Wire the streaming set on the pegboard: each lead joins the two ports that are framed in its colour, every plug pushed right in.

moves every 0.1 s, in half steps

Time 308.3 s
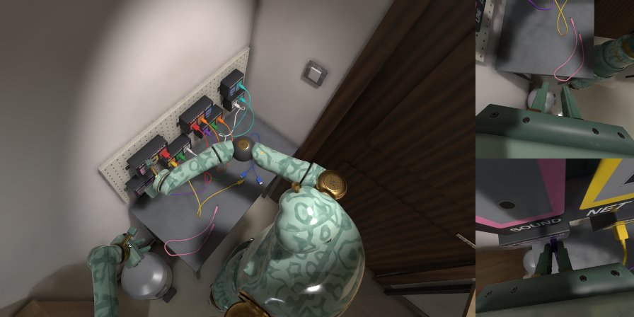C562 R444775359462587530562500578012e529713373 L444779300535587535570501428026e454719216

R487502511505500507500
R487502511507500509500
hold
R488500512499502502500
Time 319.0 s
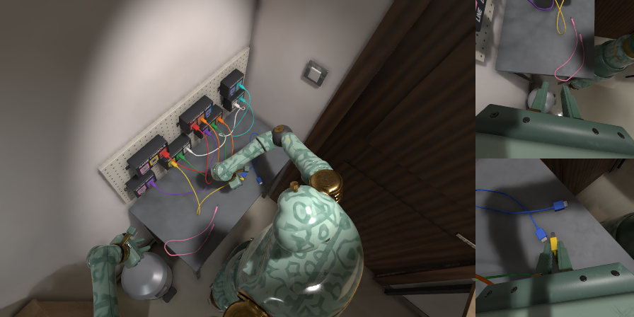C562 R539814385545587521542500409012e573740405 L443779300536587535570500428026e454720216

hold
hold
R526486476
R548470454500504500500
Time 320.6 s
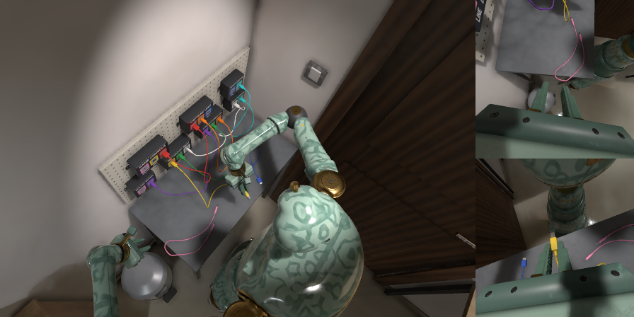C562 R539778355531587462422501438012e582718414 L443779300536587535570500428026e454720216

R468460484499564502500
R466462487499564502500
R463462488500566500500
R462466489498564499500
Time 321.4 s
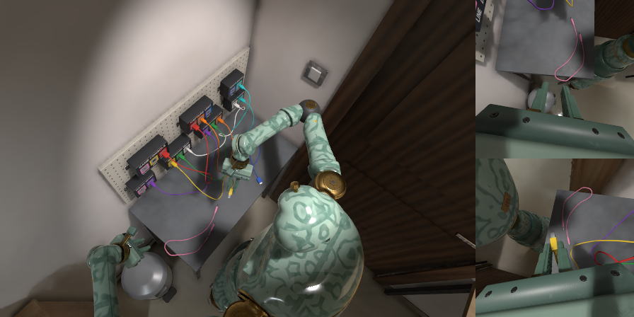C562 R522763352484587453405500532012e592710416 L444779300536587535570500428026e454720216

R459468504500566500500
R459468506500564500500
R457468507500566500500
R456470509500566500500
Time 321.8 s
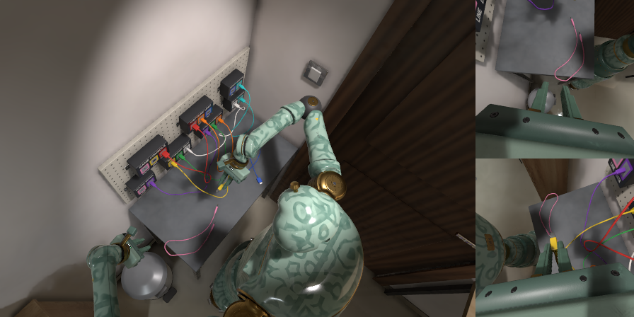C562 R512756353463587466432500574012e590704415 L444779300536587535570500428026e454720216

R457472510500564500500
R458470512500566500500
R456470516500566500500
R455470518502566501500
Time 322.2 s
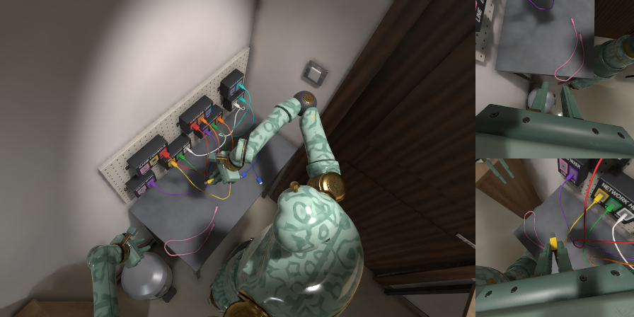C562 R503750356452587488475500597012e583696413 L444779300536587535570500428026e454720216

R453470517500568500500
R455470518500566500500
R453468521500566500500
R450468522499566502500
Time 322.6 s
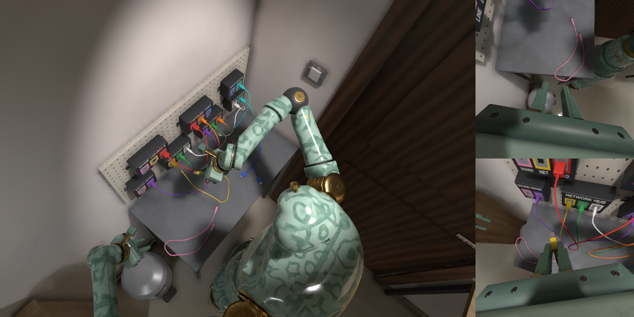C562 R492743361452587512525500597012e570684406 L443779300536587535570500428026e454720216

R447468523501562503500
R449470524502556501500
R450472522500544500500
R457474519500530500500
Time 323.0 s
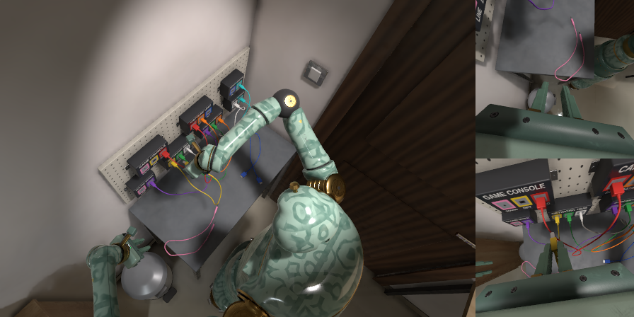C562 R480737366460587530559500580012e558675395 L443779300536587535570500428026e454720216

R475484511499514502500
R493494505
hold
hold
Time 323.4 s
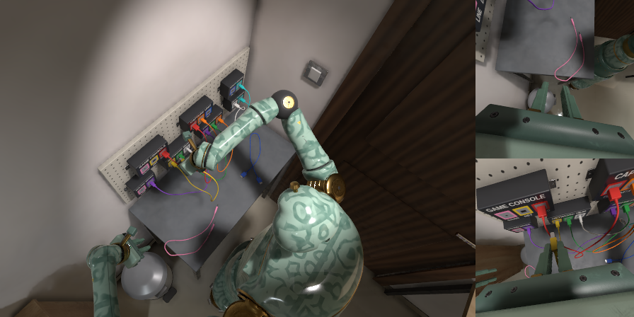C562 R478736367461587531562500578012e556674393 L444779300536587535570500428026e454720216

R501500498
hold
hold
hold
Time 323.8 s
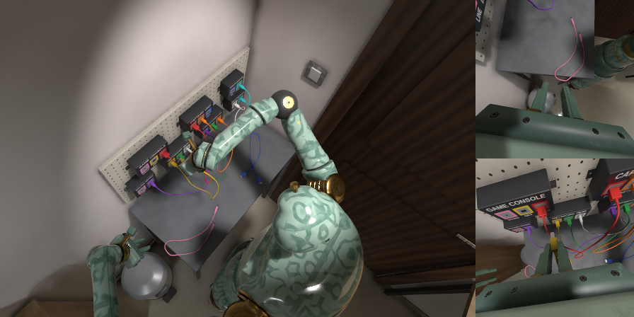C562 R478736367461587531562500578012e556674393 L443779300536587535570500428026e454720216

B497506500
B493515500
B489524500
R499496490503500499500 B487529500
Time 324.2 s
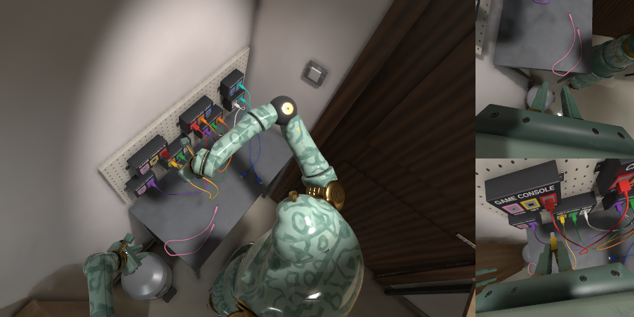C562 R477736359461587531562500578012e555674386 L442779292536587535570500428026e453720210

B487529500
B490523500
B494515500
hold
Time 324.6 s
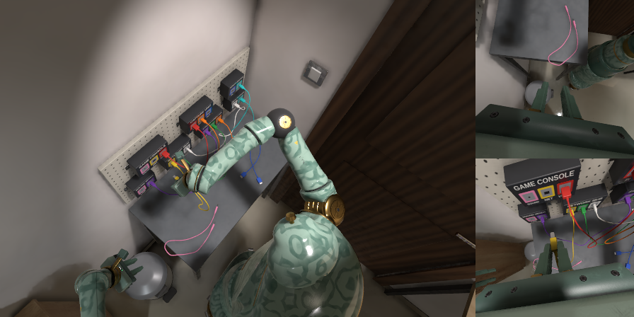C562 R474736349461587532562499578012e552674375 L440779282536586535570501428026e451720199

hold
hold
hold
hold
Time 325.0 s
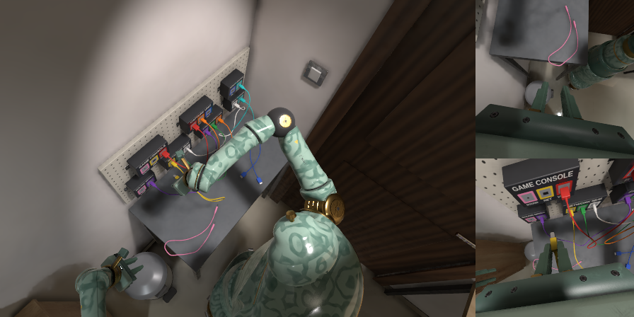C562 R475736349461587531562500578012e553674375 L440779283536587535570500428026e451720199

hold
hold
hold
hold
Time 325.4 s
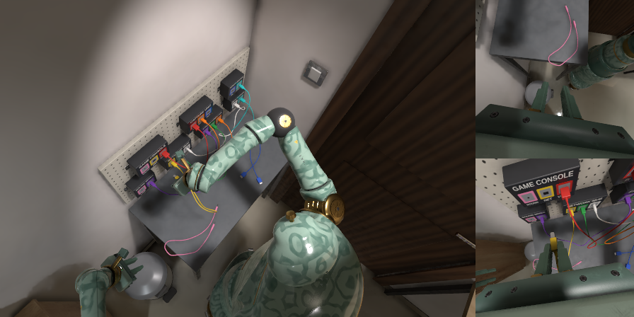C562 R475736349461587531562500578012e552674375 L440779283536587535570500428026e451720199

hold
hold
R502510501485504517500
R502520504471508534500
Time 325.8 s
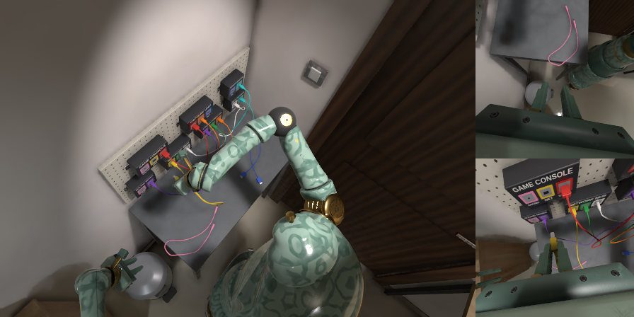C562 R474738349454585526563511577012e554675377 L440779282536587535570500428026e451720199

R503522506465510540500
R502520504465508540500
R499512502466508538500
R497506501466508538500
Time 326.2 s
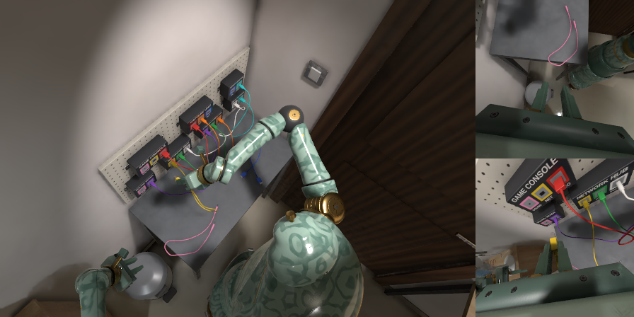C562 R474741350432573509560548564012e566688389 L440779283536587535570500428026e451720199

R498502503465508540500
R497502505465508540500
R495502504467510541500
R495502501467510541500
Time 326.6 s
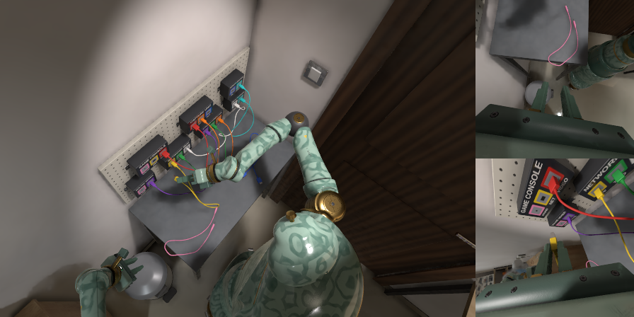C562 R474742351413550498544578543012e576705396 L440779283536587535570500428026e451720199

R496502500468508539500
R495500501465508540500e538608499
R495500501465508540500e536626486
R494502503467510541500e533634471
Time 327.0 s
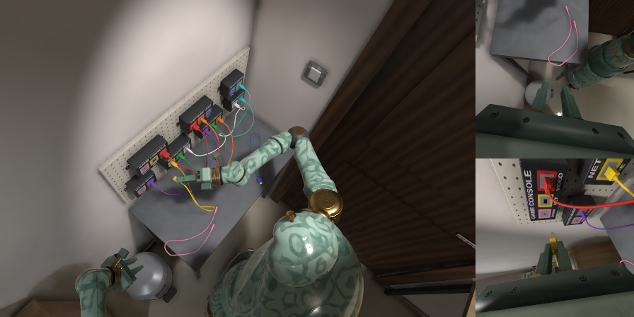C562 R473742351403522495521596518012e584728396 L440779283536587535570500428026e451720198

R494500503467510541500e532638454
R494500506469510537500e527634442
R486500520481508524500e513588454
R477496531494504510500e497536477
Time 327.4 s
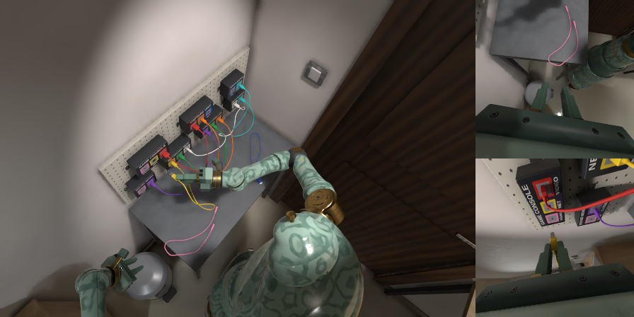C562 R470742354400500498500600500012e590752386 L440779283536587535570500428026e451720198

R475494531e491510492
R479496527e489506496
R483494520e490504497
R487494514e492502498
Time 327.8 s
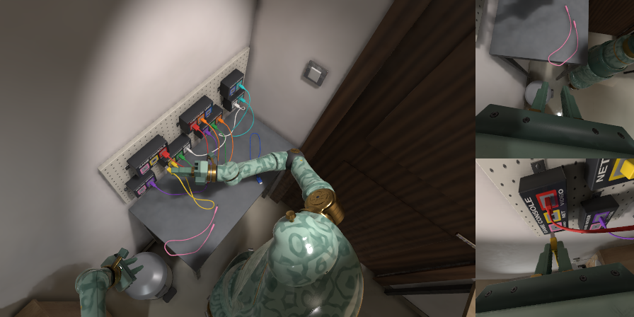C562 R466741360400500498500600500012e588754385 L440779283536587535570500428026e451720199

R495496509
hold
R500500500
hold
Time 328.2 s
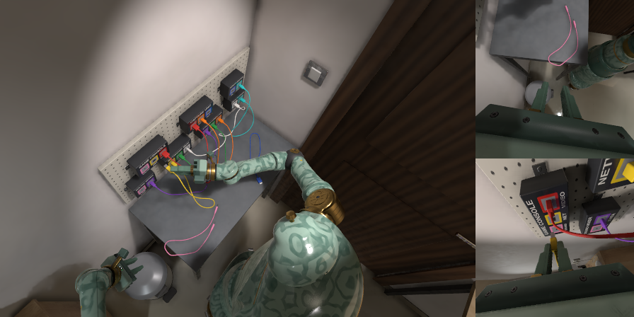C562 R465741361400500498500600500012e587754385 L440779283536587535570500428026e451720199

hold
hold
hold
hold
R482504503
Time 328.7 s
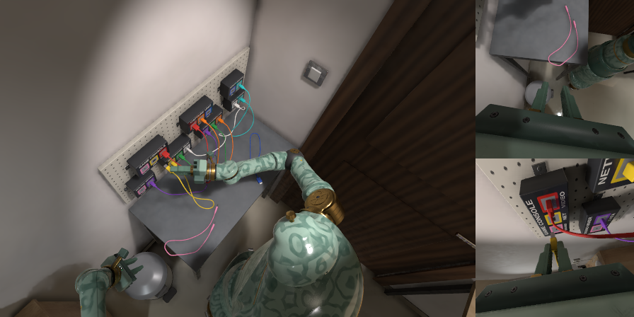C562 R465741360400500498500600500012e587754385 L440779283536587535570500428026e451720199

R464508509e470516485
R460508513e467518481
R465506517e473510487
R476500514
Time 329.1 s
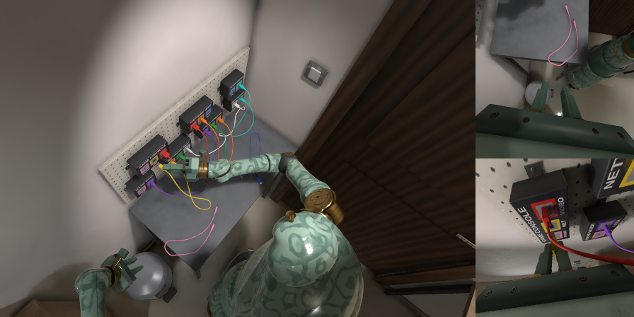C562 R457743363400500498500600500012e580756382 L440779283536587535570500428026e451720199

R487500511
R491500507
R494498506
R494498506
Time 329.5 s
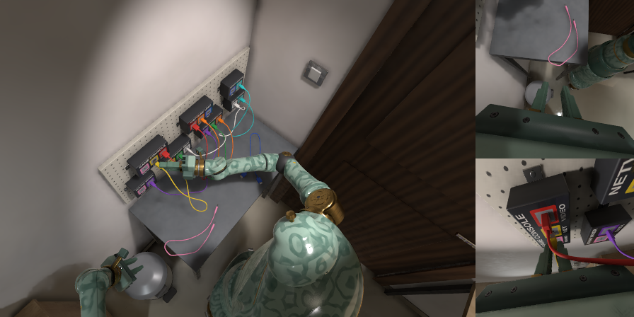C562 R454743365400500498500600500012e578756382 L440779283536587535570500428026e451720199

R495500504
R493500508
R489500510
R487500511
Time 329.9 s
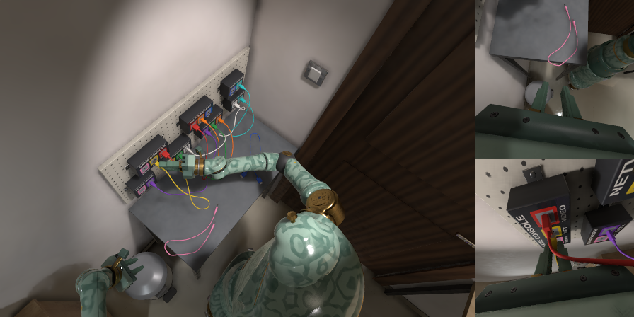C562 R454743365400499497499600500012e578755382 L440779282535587535570501428026e451720199

R483500513
hold
R483500513500504500500
hold
hold
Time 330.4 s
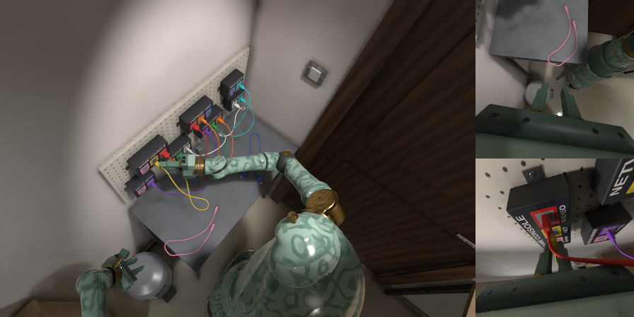C562 R454743365400500497500600499012e578755383 L441779282535587535570501428026e451720199

hold
R493500505
R503500499
R505500496
R506498494
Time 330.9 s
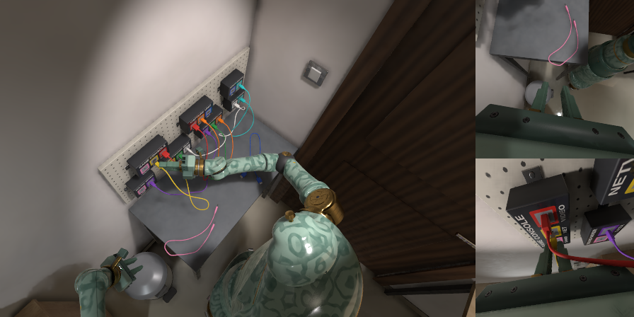C562 R454743365400500498500600500012e578756382 L440779283536587535570500428026e451720199

R504498493500496500500
R499498497500492500500
R496500502
R495500504
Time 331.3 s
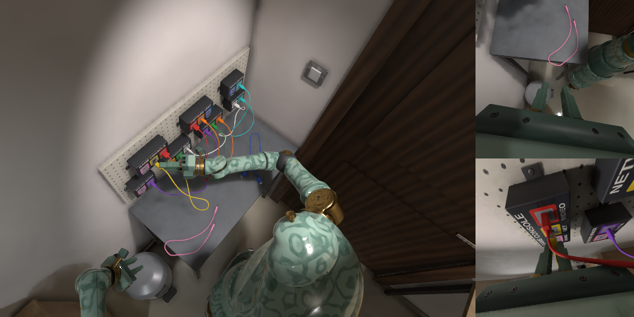C562 R454743365400500495500600500012e579754383 L440779283536587535570500428026e451720199

R495498504
R493498505
R490498508
R487498511
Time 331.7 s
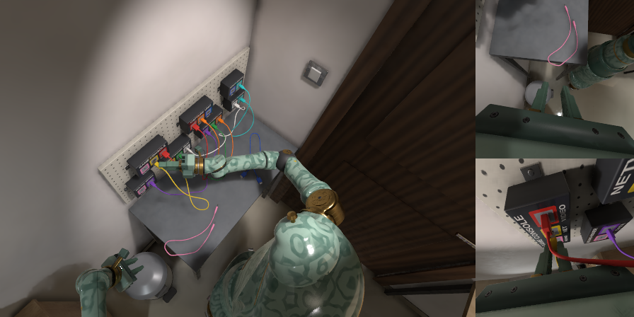C562 R454743365400500494500600499012e578753384 L440779282535587535570501428026e451720199

hold
hold
hold
hold
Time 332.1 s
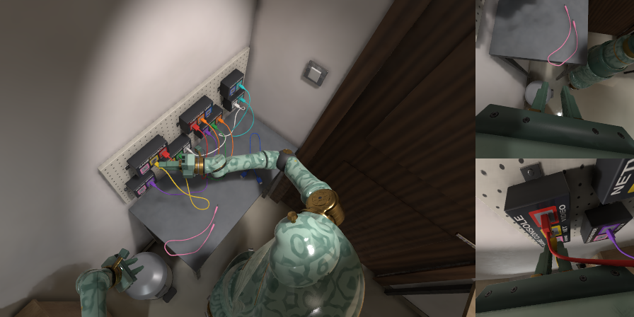C562 R454743365400500494500600499012e578753384 L440779282535587535570501428026e451720199

hold
R495498504
R504498498
R506498494
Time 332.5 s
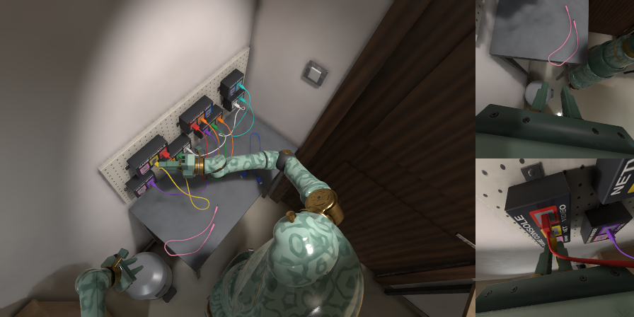C562 R454743365400500494500600500012e579754383 L440779282536587535570500428026e451720198

R507500492500504500500
R503498495500520500500
R497498498500536500500
R495500504500530500500
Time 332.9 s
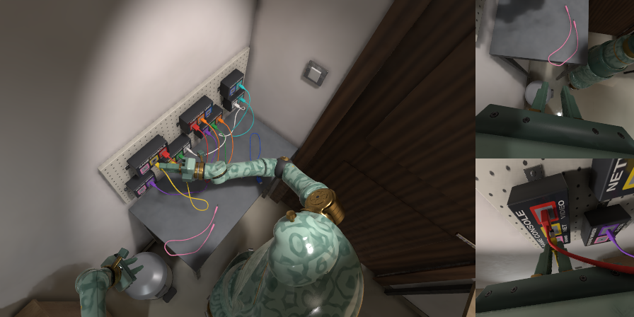C562 R454743364400500509500600500012e576762376 L440779283536587535570500428026e451720199

R496500507e489526471
R496498507
R494500506
R491500507
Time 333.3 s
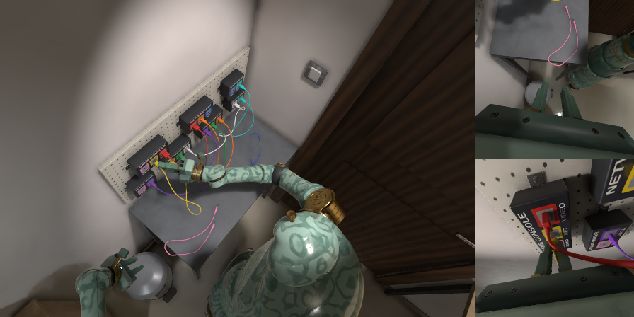C562 R453743366401500514500600500012e574765372 L440779283536587535570500428026e451720199

R491500507500500500500
hold
hold
R494500503
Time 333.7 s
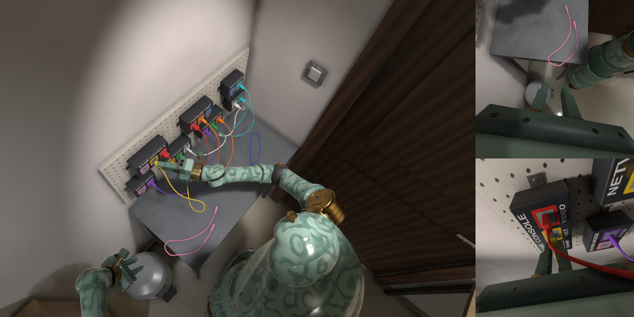C562 R453743366401500514500600500012e574765372 L440779282536587535570501428026e451720199

hold
hold
hold
hold
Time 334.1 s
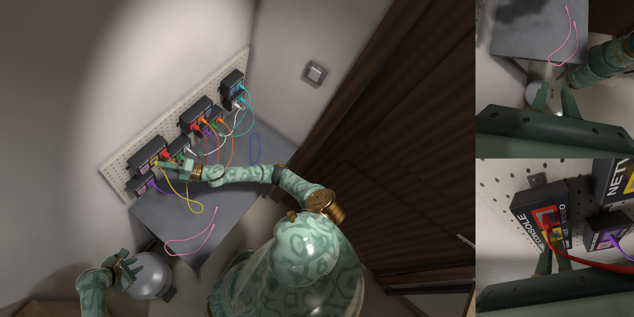C562 R453743366401500514500600500012e574765372 L440779282536587535570501428026e451720199

R490500508500490500500
R488500512500482500500
R485498514500486500500
R480498514500498500500
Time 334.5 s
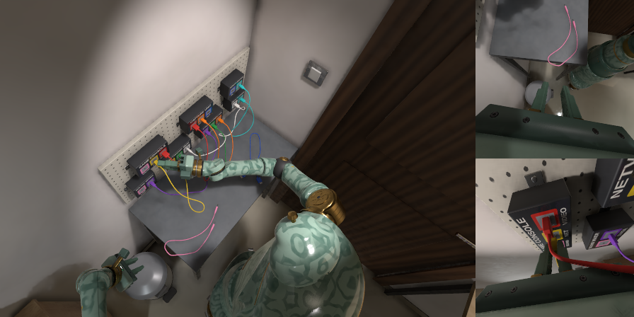C562 R453743367400500504500600500012e576759378 L440779282535587535570501428026e451720199

R480500511500508500500
R480500511500512500500
R480500511500508500500
R481500512500502500500
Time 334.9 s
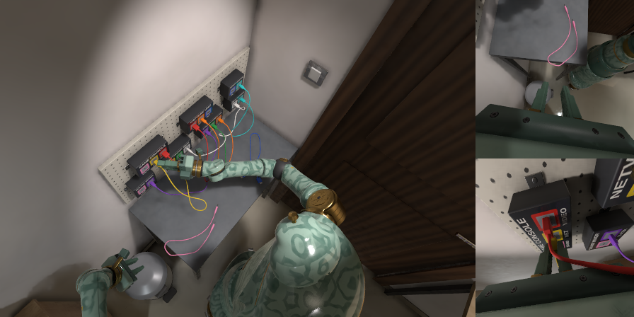C562 R453743367400500506500600499012e575761377 L441779282535587535570501428026e451720199

hold
hold
hold
hold
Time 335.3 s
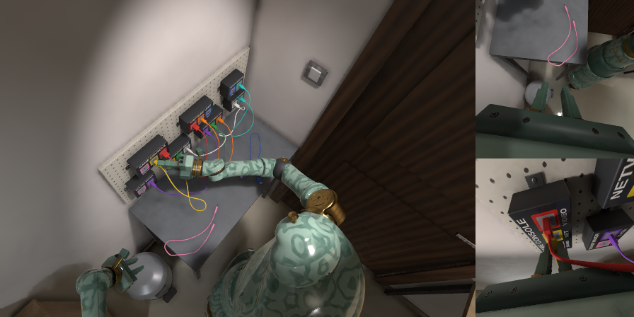C562 R452743367400500505500600499012e575760377 L441779282535587535570501428026e451720199

hold
R480500511502500501500
hold
R480500507504512500500
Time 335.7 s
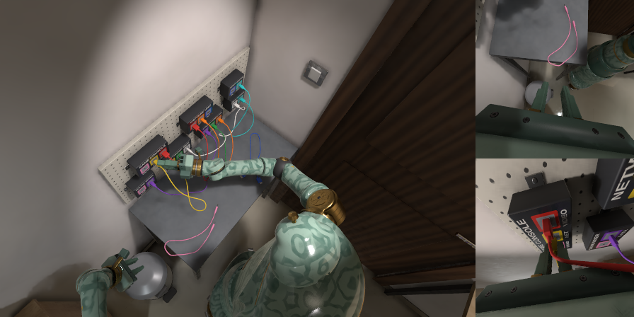C562 R452743367400499504499600500012e575760378 L441779282535587535570501428026e451720199

R478500506505520499500
R480500507498500499500
R483498509490476501500
R486498508495486501500
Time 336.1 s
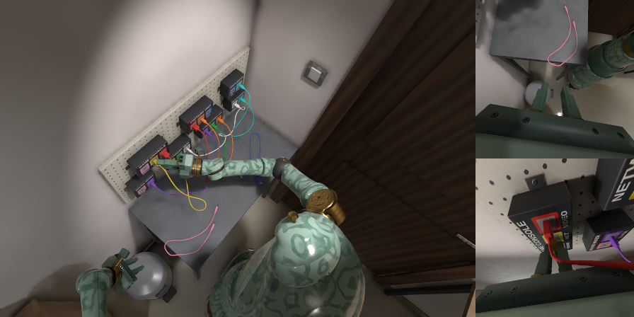C562 R452743368400499501499600498012e576758379 L441779283535587535570501428026e451720199

R486500504503512499500
R485500503504514498500
hold
hold
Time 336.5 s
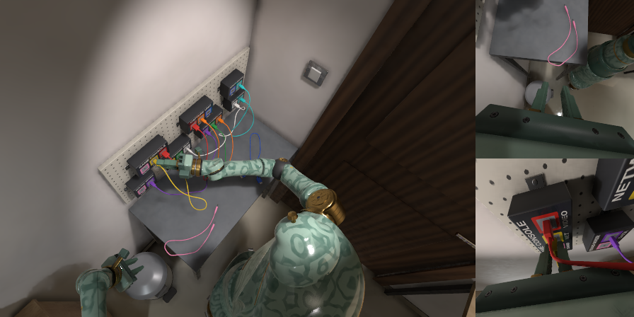C562 R452743368400500506500600499012e575761377 L440779282535587535570501428026e451720198

R486500504502504501500
Re490500497
hold
hold
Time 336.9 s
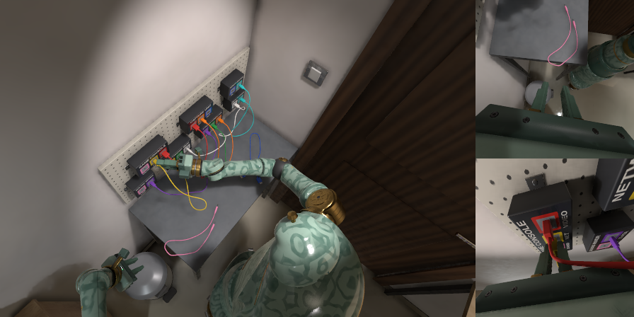C562 R452743368400500506500600500012e575760377 L440779282535587535570501428026e451720199

hold
hold
hold
R483498506
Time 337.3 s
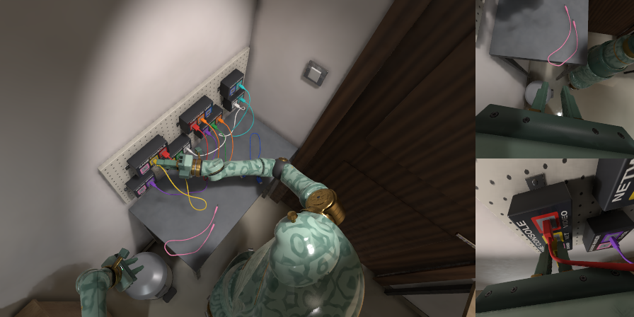C562 R452743368400500506500600500012e575760377 L440779282535587535570501428026e451720199

R479498508
hold
hold
hold
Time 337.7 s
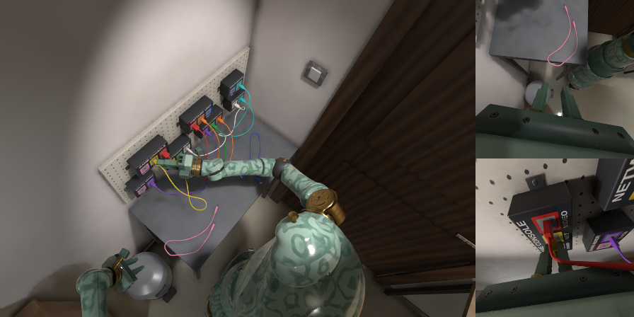C562 R452743368400500506500600500012e575760377 L441779282535587535570501428026e451720199

hold
hold
hold
hold
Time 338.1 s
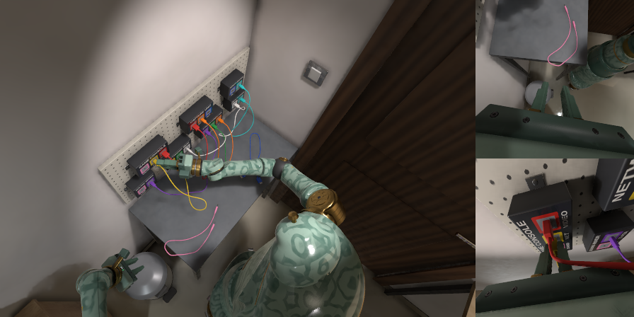C562 R452743368400500506500600500012e575760377 L441779282535587535570501428026e451720199

hold
hold
hold
R486500504
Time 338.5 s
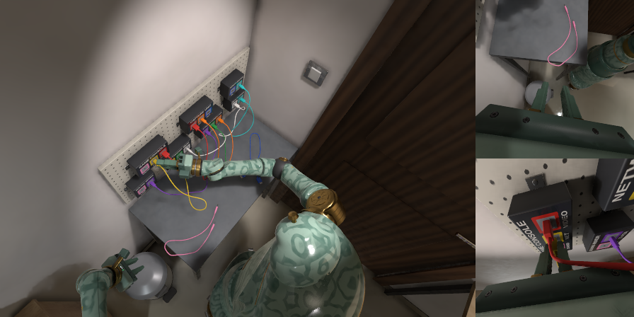C562 R452743368400500506500600500012e575760377 L441779282535587535570501428026e451720199

R496498500500504500511
R497498498
hold
hold
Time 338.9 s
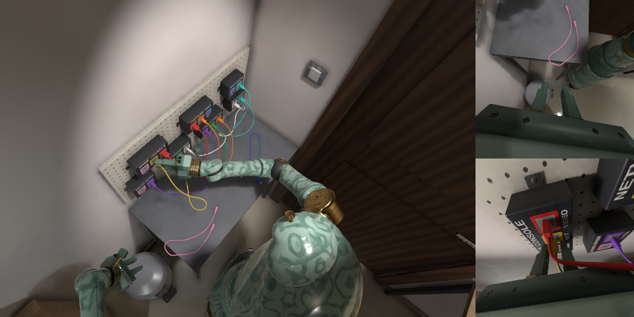C562 R451743367400500507500600500023e574761377 L440779282536587535570500428026e451720198

R507500500
R527500497
R550498494
R571490490
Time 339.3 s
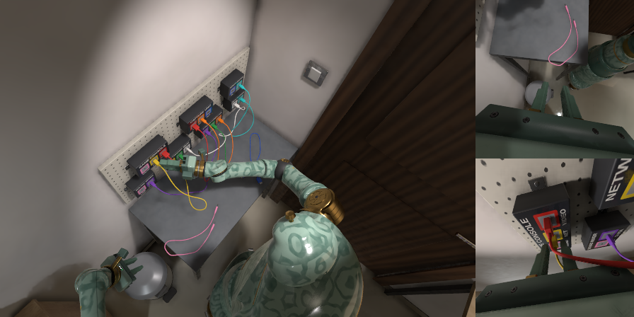C562 R457743367400500508500600500023e579762377 L440779283536587535570500428026e451720199

R583482488e571496518
R570470504
R551460523
R547450539
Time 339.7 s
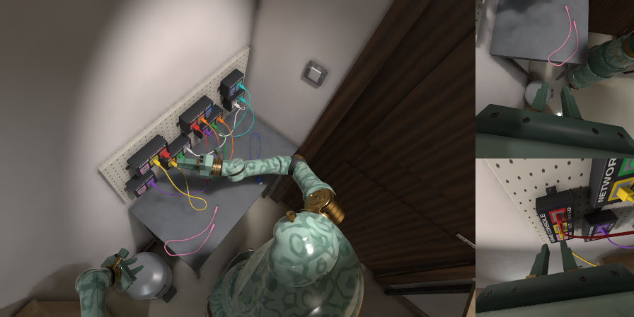C562 R470738367400500508500600500023e592759382 L440779282536587535570500428026e451720198

R549444543502498497500
R536452533516492481500
R519472518530488464500 L505500503500498500506
R513480514537488457500 L529508522500492500500
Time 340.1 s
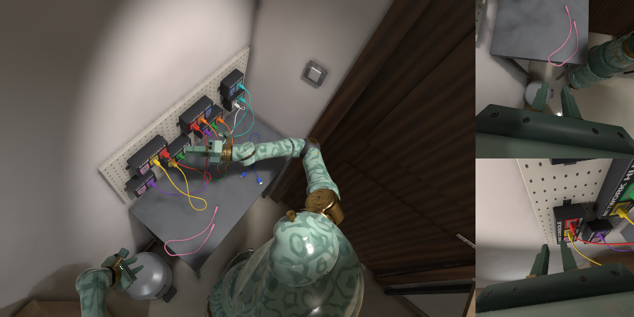C562 R479727375401513504513598512023e600738394 L440779283535587535570500429030e451720199

R512482512537488452500 L556516542498486499500
R515482511537486452500 L575522558498478499500
R514482508537486452500 L582524566500472500500
R513482505537486452500 L585524568502470501500
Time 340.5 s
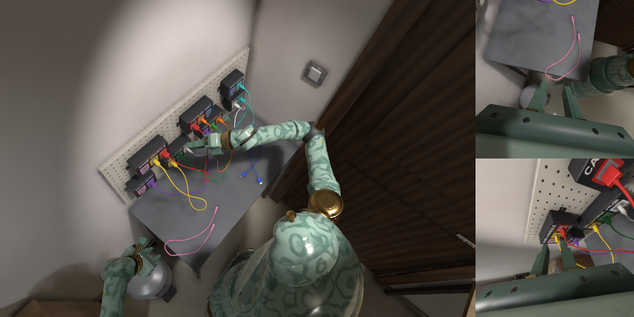C562 R482724378411546504543581541023e596719398 L455784295530587540580500440032e450722203

R511482504537486452500 L585524568500468500500
R512484507534486453500 L583526567500464500500e492512560
R511484509534488453500 L585526568500462500500
R511484509537488452500 L583526567500462500500
